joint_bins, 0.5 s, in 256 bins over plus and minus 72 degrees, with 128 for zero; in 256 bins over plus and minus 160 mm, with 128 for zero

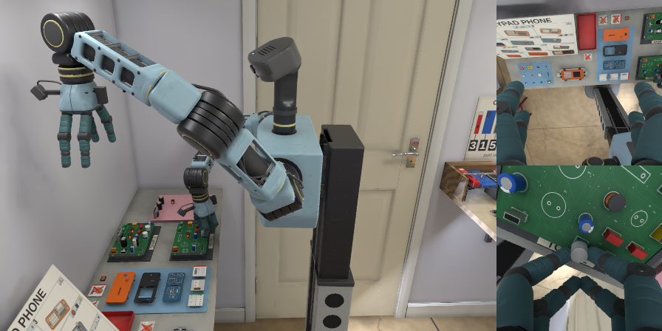R joints 76 51 -106 127 73 -81 135, 307 -169 37, -12 -9 -99, 56 -83 0, 13, tips 18 -14 130, 19 14 131, -19 7 131, -19 -5 131. L joints 153 33 -130 62 -47 115 -70, 454 296 534, 0 0 -100, 0 -100 0, 112, tips 19 66 131, 19 -66 131, -19 -66 131, -19 66 131. Torso joints 773. Base. Camera 103 998 813, 4 -91 -41, -100 -5 0

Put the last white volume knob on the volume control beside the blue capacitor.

128 128 128 128 128 128 128 56 128 118 130 128 141 131 128 142 132 128 113 132 128 128 128 128 128 128 128 255 128 128 128 128 128 128 128 128 128 128 128 128 128 128 128 128
